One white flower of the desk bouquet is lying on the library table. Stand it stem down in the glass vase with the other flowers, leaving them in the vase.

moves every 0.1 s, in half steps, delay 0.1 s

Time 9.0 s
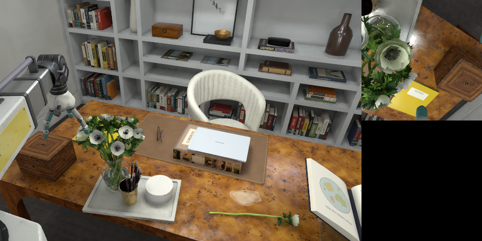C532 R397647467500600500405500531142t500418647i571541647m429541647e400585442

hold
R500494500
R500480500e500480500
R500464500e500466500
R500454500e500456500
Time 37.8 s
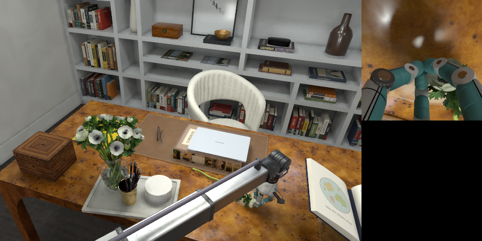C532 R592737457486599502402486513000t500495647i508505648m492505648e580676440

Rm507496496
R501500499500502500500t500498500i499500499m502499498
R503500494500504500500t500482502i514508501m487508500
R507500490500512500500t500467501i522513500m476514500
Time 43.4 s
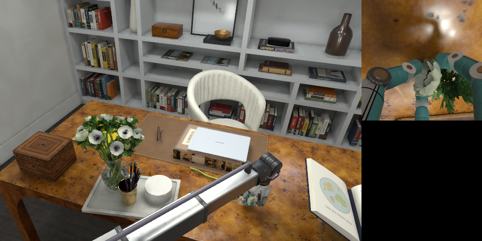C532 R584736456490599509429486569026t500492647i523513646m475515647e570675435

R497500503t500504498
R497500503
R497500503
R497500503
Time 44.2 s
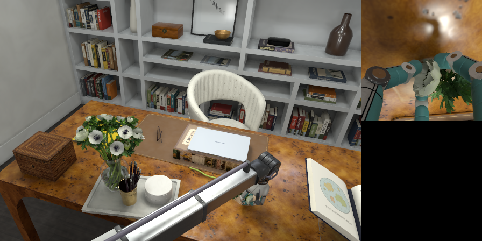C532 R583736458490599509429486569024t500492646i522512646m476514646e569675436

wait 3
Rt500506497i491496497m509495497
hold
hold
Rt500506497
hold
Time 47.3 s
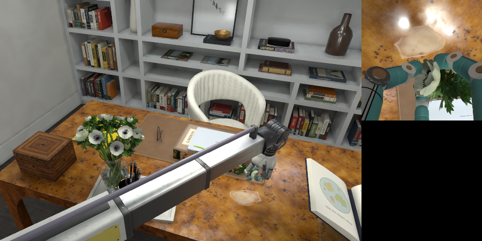C532 R582697458489599510429486569024t500492646i522512646m476514646e569635436

R499442499e499456499
R500442500e500456500
R501442501e501456499
R500442500e501456499
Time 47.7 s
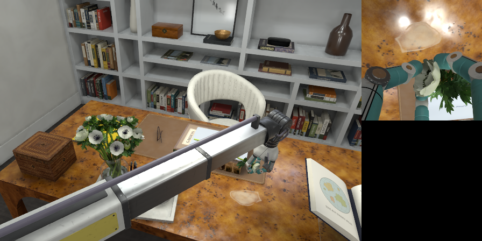C532 R582688458489599510429486569024t500492646i522512646m476514646e569627436

R500440500e500456500
R500440500e500456500
R500440500e500456500
R500442500e500456500
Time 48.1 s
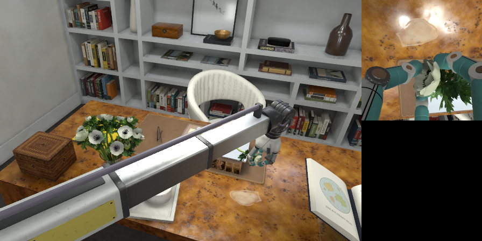C532 R582678458489599510429486569024t500492646i522512646m476514646e569617436

R500442500e500456500
R500440500e500456500
R500444500e500456500
R500442500e500456500
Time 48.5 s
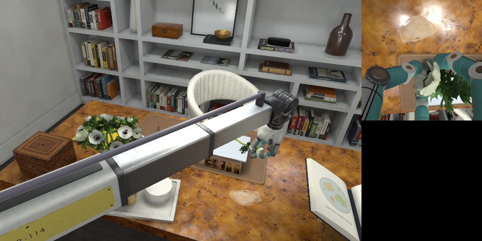C532 R582667458489599510429486569024t500492646i522512646m476514646e569605436

R500440500e500456500
R500442500e500456500
R500444500e500456500
R500442500e500456500
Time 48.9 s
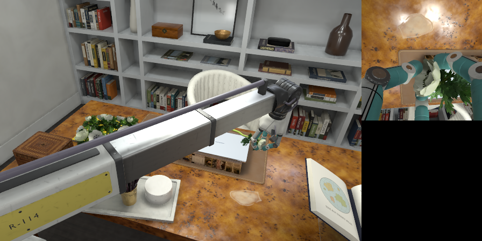C532 R583658458489599510429486569024t500492646i522512646m476514646e569597436

R499442501e500456500
R499444499e499456499
R499450499e497456500
R500458500t500503499e499458501
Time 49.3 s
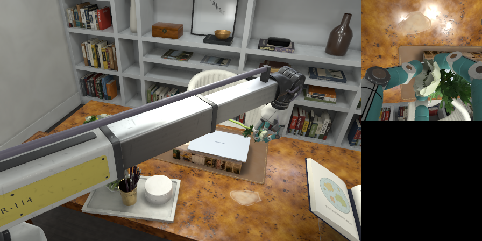C532 R582648458489599510429486569024t500492646i522512646m476514646e569587436

R501468501e499468501
R500480500e500480500
R500490500e500490500
R500496500
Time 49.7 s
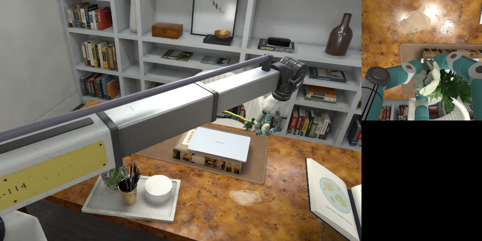C532 R582641458490599509429486569024t500492646i522512646m476514646e569580437

hold
hold
R479500499494496494500
R455502498487492487500
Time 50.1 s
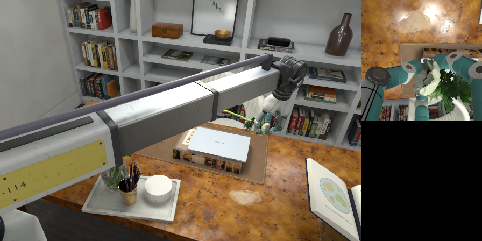C532 R581641458491599508428488569024t500492646i522512646m476514646e567579437

R431502497481488479500
R419500494477486475500
R418496490477484472500
R421490490477484472500
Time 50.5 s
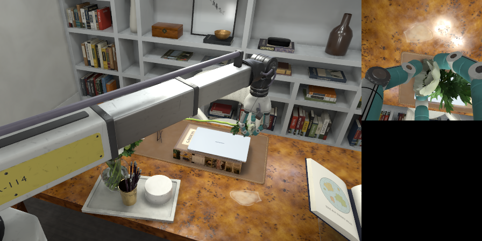C532 R566641456509599493422511561024t500492646i522512646m476514646e542579443

R423486487480484472500
R428482485480484472500
R429478484480484472500
R432472484481486471500
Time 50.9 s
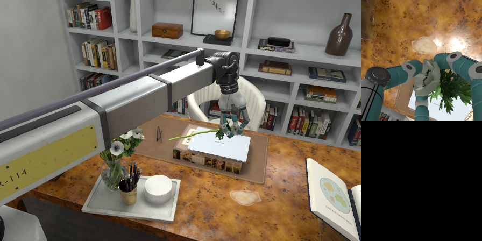C532 R551637452531593481420536548024t500492646i522512646m476514646e516579444

R433468482483486469500
R432464481483484469500
R433460480484484468500
R436456480485484469500
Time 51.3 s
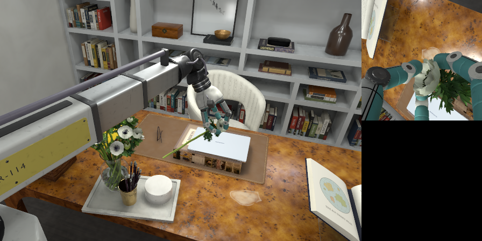C532 R537629448554580475427559534024t500492646i522512646m476514646e490579442

R438454481487484468500
R436450480487484468500
R436446480488484466500
R438442478488486466500
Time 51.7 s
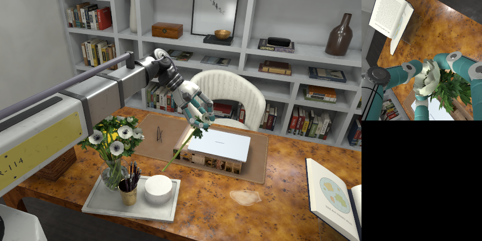C532 R524618443574562477441578519024t500492646i522512646m476514646e467579435

R436440477490486465500
R435438475491484466500
R435436475492484465500
R433434477492484465500t500504498i493497497m507496497
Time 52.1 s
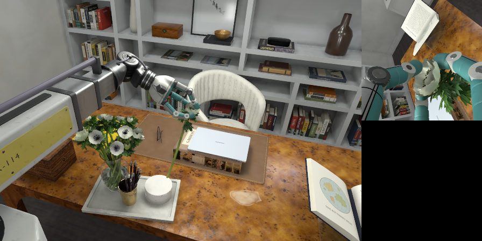C532 R511604438590540483461592509024t500492646i522512646m476514646e447579425

R430432482494484466500
R428430488495484465500i492496497m508495497
R425430497498484465500t500505497i491496497m509495497
R422430505498482465500t500506497i491495496
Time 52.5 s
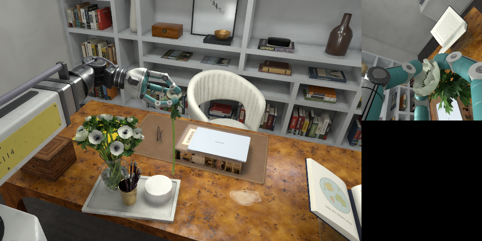C532 R498591435598519492481598503024t500492646i522512646m476513646e434579417

R420432514498482467500
R417436519500482469500
R413442529500482472500
R411448536503482475500
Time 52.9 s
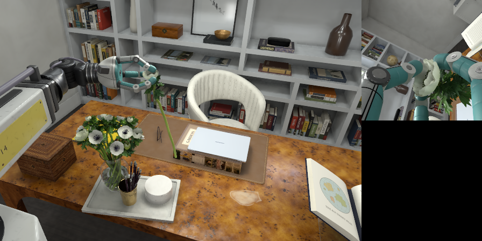C532 R477575440600493507507600502023t500492646i521512646m476513646e415579410

R410454538503482477500
R407458535503480480500
R404464532503480483500
R401468530504480484500
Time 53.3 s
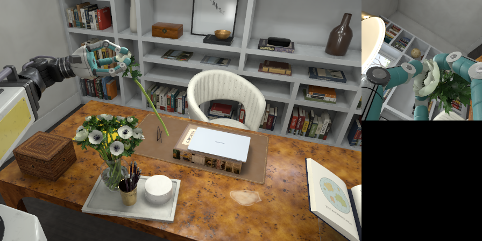C532 R457566447595478520521598506023t500492646i521512646m476513646e401579410

R398476527503480489500
R396484524503480491500
R394490520501478496500
R394496517501478499500
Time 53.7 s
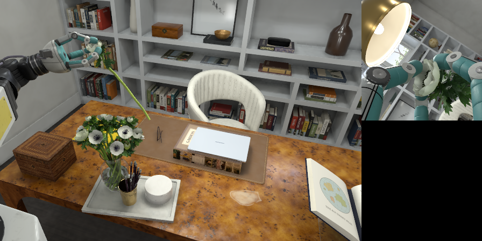C532 R434562453590472534526596512023t500493646i521512646m476513646e386579407

R394498511501478499500
R393498507500478500500
R391500503500478500500m510496496
R395500498500478500500
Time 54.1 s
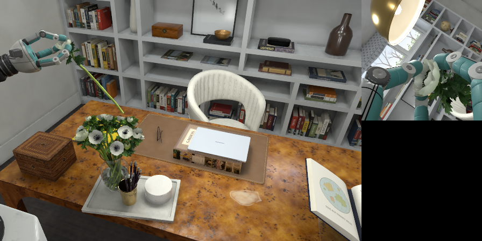C532 R410562454583472548523596516023t500493646i521512646m476513646e370579402

R418500495500482500500
R443498495500488500500
R472498498t500504498i492496497m508497498
R492500500500498500500t500503499i494497498m506498499
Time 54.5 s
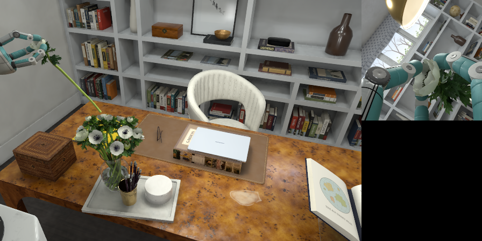C532 R397562453578472555522596518023t500492646i522512646m477513646e362579398

hold
Rm507497498
hold
hold
R514506511500500503500
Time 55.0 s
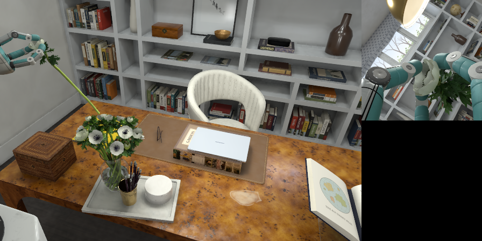C532 R397562453578472555522596518024t500492646i522512646m476514646e362579398

R529514519496500507500
R541526529494498511500
R548532533492498514500
R550538535490500516500
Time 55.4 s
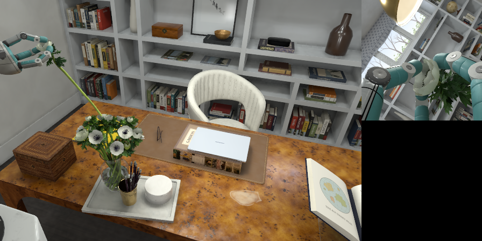C532 R403566458579478557516598516024t500492646i522512646m476514646e368579402

R548542533489500517500
R547544532487500519500
R547544532487500519500t500505497i493497497m507496497
R546546533487500519500i492496497m508495497
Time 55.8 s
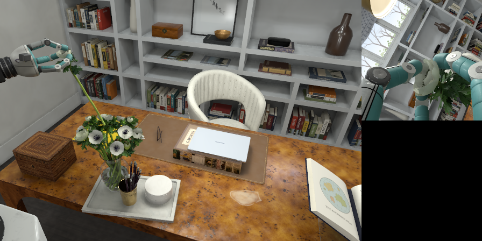C532 R413574465581491558505600508024t500492646i522512646m476514646e373579406

R546546533487500519500i493497497m507496497
R546544533487500519500t500503498i494497498m506496498
R547544535486500517500t500504498i493496497m507496497
R547544535487500519500m507496498
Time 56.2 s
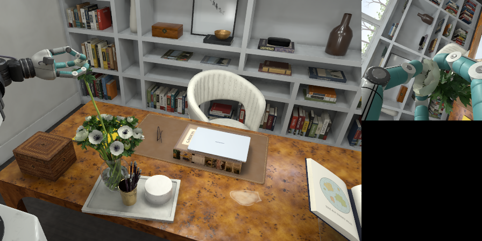C532 R424585473581509558490600498024t500492646i522512646m476513646e382579414

R546542533489500517500t500504498i494497498m506497498
R537532525490500513500i493497498m507497498
R526522517493500510500i494497498m506497498
R511512508
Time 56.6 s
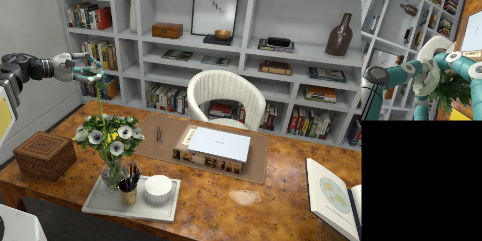C532 R432592479580521556481598491024t500492646i522512646m476513646e388579420

hold
hold
hold
R508500497
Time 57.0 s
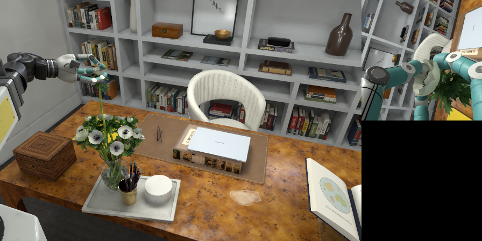C532 R433594480579524556479597489024t500492646i522512646m476513646e390579421

R513500496
R511500497
hold
R500500500
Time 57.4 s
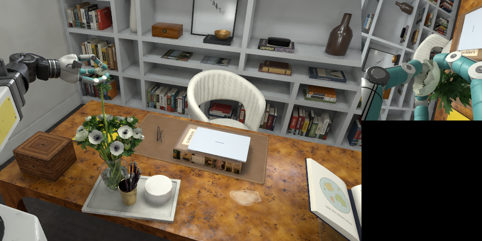C532 R435594480579524556478597489024t500492646i522512646m476513646e391579420

hold
hold
R500506500e500508500
R500518500e500518500
R500532500e500532500
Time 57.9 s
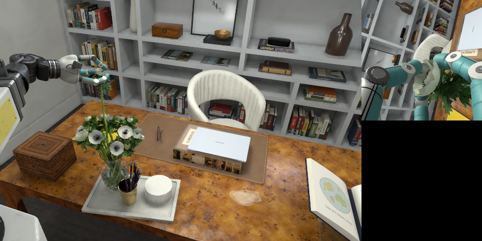C532 R435596480579524556479597489024t500492646i522512646m476513646e391581420

R500544500e500540500
R500554500e501546501
R500558500e501546501
R500556500e501544501
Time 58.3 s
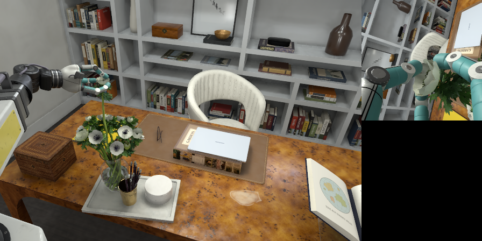C532 R435606480579525556477597489024t500492646i522512646m476513646e391591420

R500550500e500544500
R500550500e500544500
R500550500e500544500
R501550499e500544500
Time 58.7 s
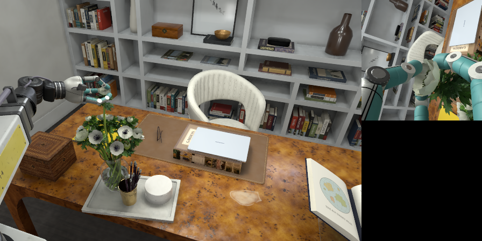C532 R435616480579525556477597489024t500492646i522512646m476513646e391601420

R501550499e500544500
R500552500e500544500
R500550500e500544500
R500550500e500544500
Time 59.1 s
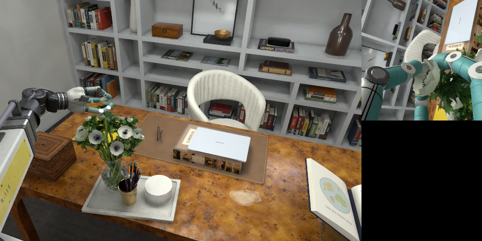C532 R435625480579525556477597488024t500492646i522512646m476513646e391608420

R500544500e500544500
R500534500e499542499
R500520500e500526500
hold
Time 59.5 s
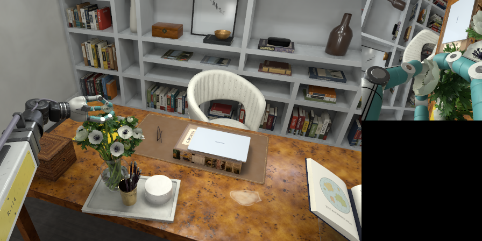C532 R435633480579524556479597489024t500492646i522512646m476513646e391619420

hold
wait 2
Rt500503499i495497498m505498498
Rt500501499i498499499m502499499
Rt500499500i500501500m499500500
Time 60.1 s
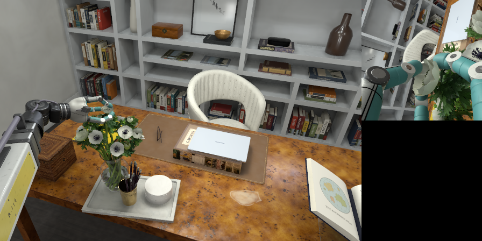C532 R435633480579524556479597489024t500492646i522512646m476513646e391619420

Ri501501500
Rt500499500m499500500
Ri501500500m499501500
Rt500497500i502501500m498502500
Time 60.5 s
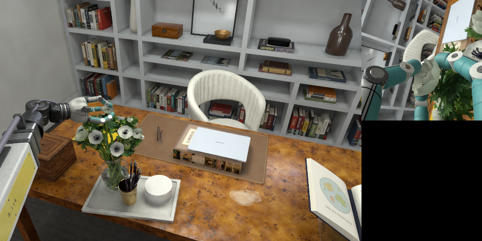C532 R435633480579524556479597489027t500490646i523513646m475514646e391619420

Rt500492500i506503500m495503500
Rt500485500i509505500m492505500
Rt500480500i510506500m490506500
Rt500481500i510506500m490506500
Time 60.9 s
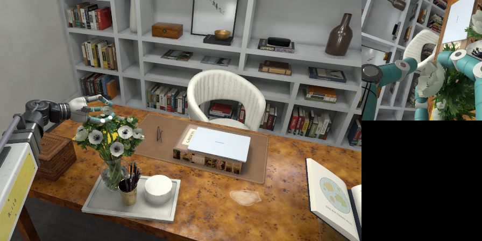C532 R435633480579524556479597490044t500479646i530516646m469518646e391619420

Rt500484500i510506500m490506500
Rt500487500i510506500m489506500
Rt500488500i511507500m489506500
hold
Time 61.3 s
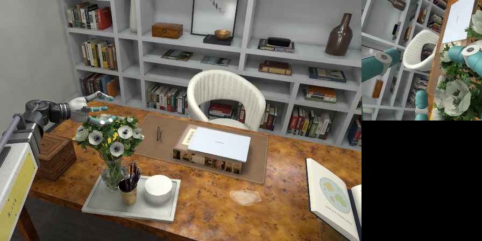C532 R435633480579524556479597490076t500459646i541523646m457525646e391619420

Rt500495500i504503500m496502500
R500498500i501500500m500501500
R494488497503500494500i499499500m501499500
R487474493507500490500i498499500m502499500
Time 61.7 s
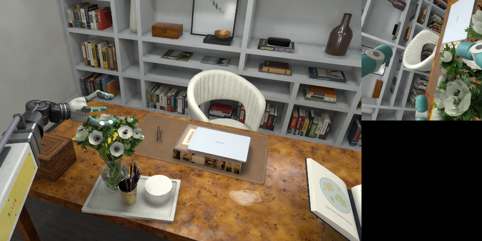C532 R435633480579523556479597490089t500452646i547527646m452528646e391619420

R479460485511500483500i497499500m503498500
R471448481514500480500i497498500
R467446476515500479500i497498500m503498500
R463448475515500479500i497498500m503499500
